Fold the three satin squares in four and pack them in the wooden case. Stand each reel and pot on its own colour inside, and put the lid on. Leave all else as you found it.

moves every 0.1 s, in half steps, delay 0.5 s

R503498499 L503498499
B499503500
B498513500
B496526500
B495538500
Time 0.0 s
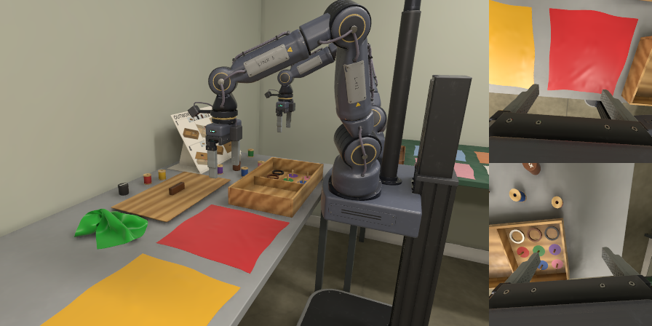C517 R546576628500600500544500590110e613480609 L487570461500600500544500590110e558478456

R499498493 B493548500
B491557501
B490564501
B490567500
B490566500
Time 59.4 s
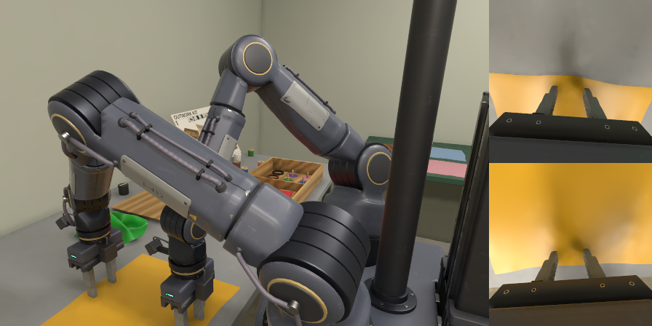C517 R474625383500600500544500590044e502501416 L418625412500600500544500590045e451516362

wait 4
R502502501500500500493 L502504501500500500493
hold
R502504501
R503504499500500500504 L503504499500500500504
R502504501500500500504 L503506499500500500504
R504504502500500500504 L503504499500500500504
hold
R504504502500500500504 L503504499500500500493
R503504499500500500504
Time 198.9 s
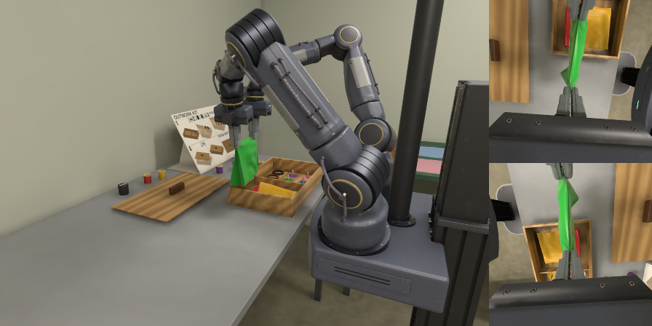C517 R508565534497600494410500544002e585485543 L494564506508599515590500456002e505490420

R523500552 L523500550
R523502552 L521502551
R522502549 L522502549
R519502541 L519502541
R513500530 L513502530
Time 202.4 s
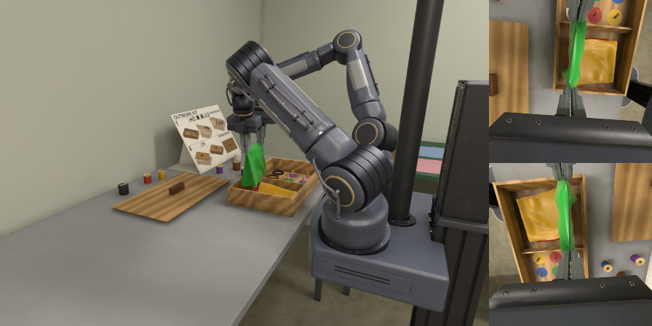C517 R515578562496600494410499544002e588489550 L501578534508598515590499456002e503503449

R532516482 L532516482
R534510483 L533512480
R535506481 L535508481
R536508479 L538506480
R538508480 L538508480
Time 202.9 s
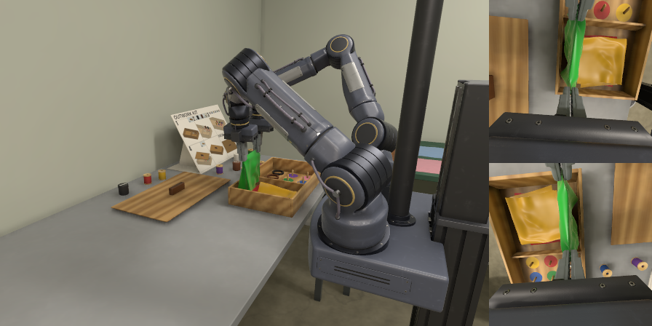C517 R513585563496600494410499544002e585491553 L500585535508598516590500456002e501506450

R534510483 L535508481
R532512484 L530512483e502498496
R530516483 L530516483e501500498
R529518485 L527520484e502500501
R527522484 L529522485e503498503
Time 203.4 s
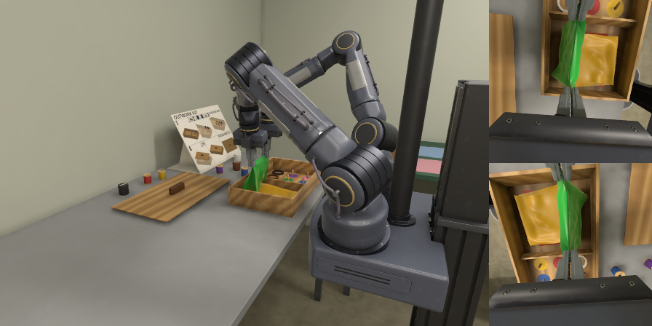C517 R522589558496600494410499544002e590489551 L508589531508598516590500456002e503503448

R527526484 L527526484
R527526484 L527526484
R526528486 L526528486
R524528487 L524528487
R522530486 L522530486
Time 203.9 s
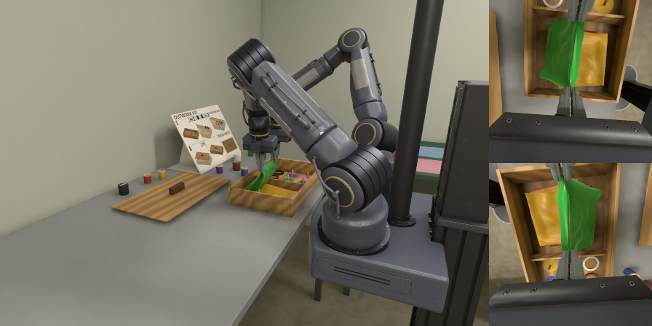C517 R530593555496600494410499544002e594487548 L516593527508598516590500456002e504501447

R521528488 L522530486
R521528488 L521530488
R521530488 L521528488
R521530488 L520528489
R518530489500500500500 L518530489
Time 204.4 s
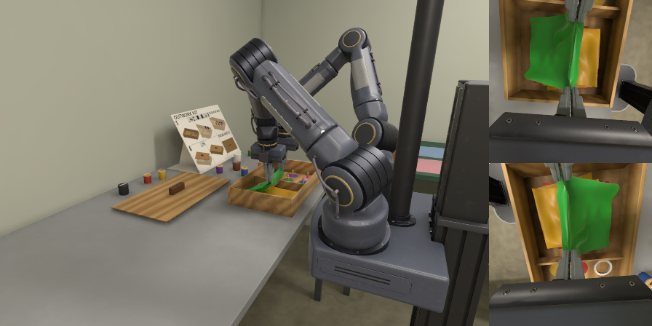C517 R536600551496600494410499544002e594487549 L523600524508598516590500456002e505501449

R518532489 L518534489
R516532490 L518534489
R514526493 L512526492
R510518493 L508518493
R504508495 L507510494
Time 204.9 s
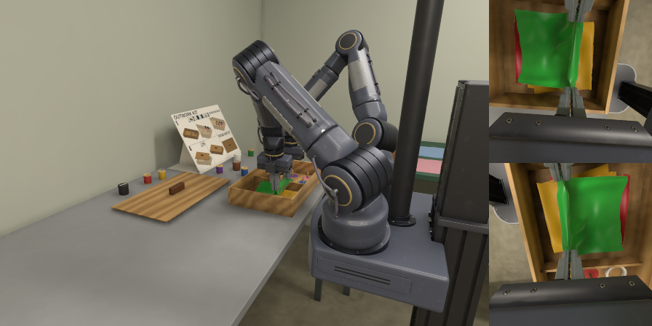C517 R541608549496600494410499544002e592488551 L528608521508598516590500456002e507502452

L503502497
hold
hold
hold
R503500497500500500516 L501498498500500500516
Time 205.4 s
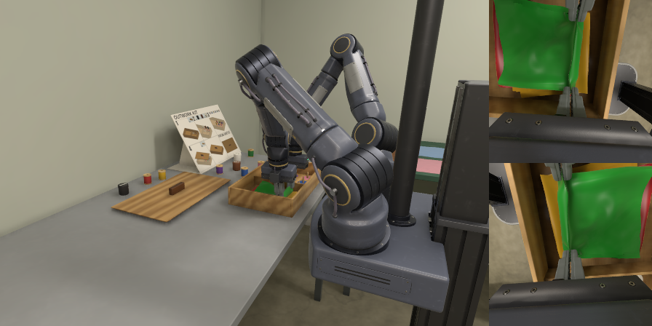C517 R545616547496600494410499544002e589491553 L532616519508598516590499456002e508504456

L502498496
R506498496501502498500 L502498495
R509498495 L505498494501500503500
R515498491 L512498492
R519496491 L518498490
R518496490 L518498489
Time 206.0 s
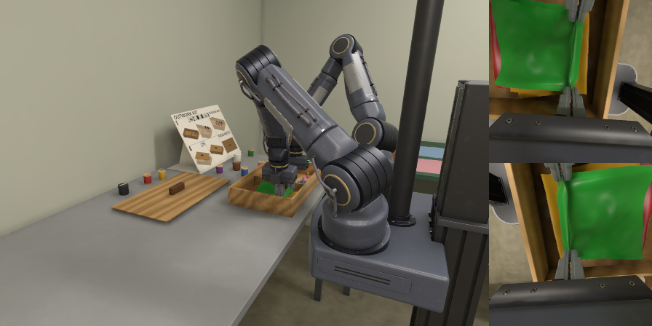C517 R545616547496600494410499544005e589491554 L532616519508598515590499456002e509504456

R516494490 L516494490
R510482493 L510482493
R504468495 L504468495
R501454498 L501454498
R498448499 L499448497
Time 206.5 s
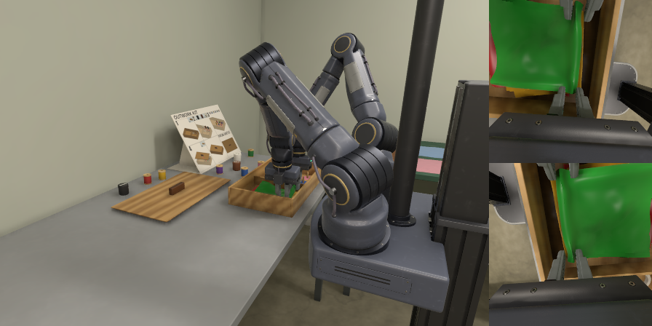C517 R548616546497600494410500544018e590490553 L534616518507599516590501456018e511503457

R491446500 L493446501
R483448503 L485448504
R474448510 L474450510
R463448514 L463448514
R453450516 L455450517
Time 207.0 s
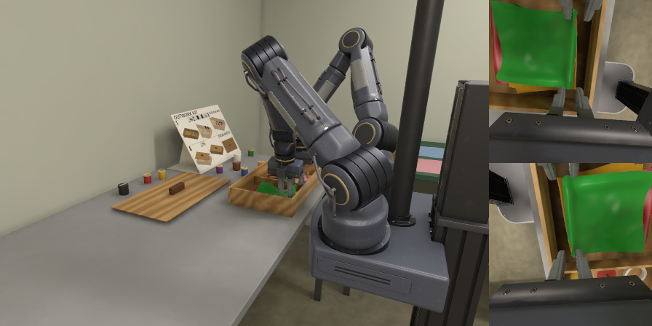C517 R550609545497600494410500544018e595486549 L536609517507598516590501456018e512499454

R451452517 L451450517
R455458517 L453458516
R464468512 L464470512
R480484504e494508513 L482484505
R494494499e500506511
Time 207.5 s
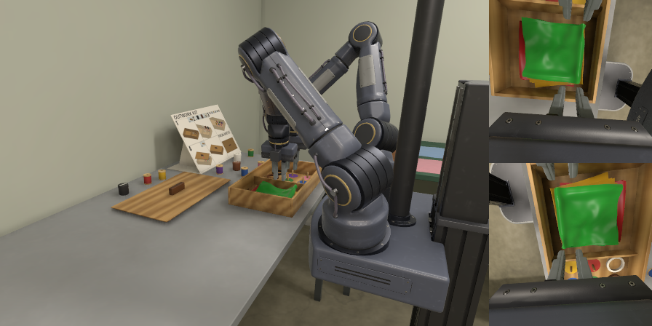C517 R543596548497600494410500544018e601482543 L530596520507598516590500456018e510496447

R503498499500500500500e500504504 L501498498
R501498498
hold
R501500498500500500540
R501502503495500502540
